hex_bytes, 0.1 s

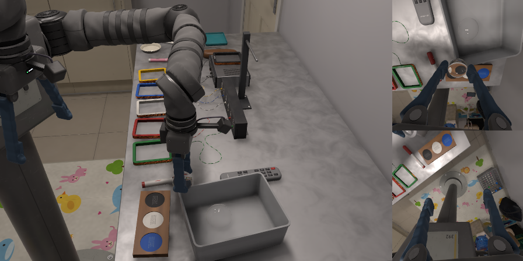R -299 406 515, 0 100 0, -32 0 -95, 124. L -37 596 583, -1 100 0, -15 0 -99, 47. Camera 714, -1 61 79, 100 1 0

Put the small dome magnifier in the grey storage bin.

80080080080080080000092F8207F7800800800B2C
